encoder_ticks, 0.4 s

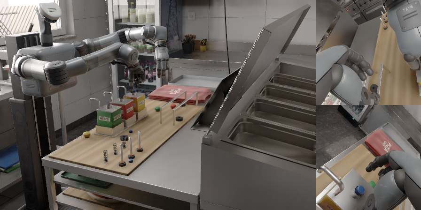R joints 83 39 -61 96 107 -66 -27, 518 98 173, 1 0 -100, -16 99 0, 59, tips 17 -5 123, 28 97 125, 6 44 75, -13 40 67. L joints 86 74 -67 97 112 -63 -14, 624 175 240, -1 0 -100, -57 82 1, 36, tips 17 -21 124, 26 -73 124, 6 -73 124, -13 -40 67. Torso joints 629. Base. Camera 1389 -1451 649, -41 86 -31, 90 43 -2
2989,2490,1351,3144,3264,1292,1736,59,17,-5,123,28,97,125,6,44,75,-13,40,67,3031,2888,1283,3147,3328,1330,1890,36,17,-21,124,26,-73,124,6,-73,124,-13,-40,67,629,0,0,2048

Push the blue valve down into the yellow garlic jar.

3020,2521,1347,3142,3294,1256,1726,59,17,-5,123,28,97,125,6,44,74,-13,40,67,3034,2887,1284,3145,3329,1326,1890,36,17,-21,124,26,-73,125,6,-73,125,-13,-40,67,626,0,0,2048
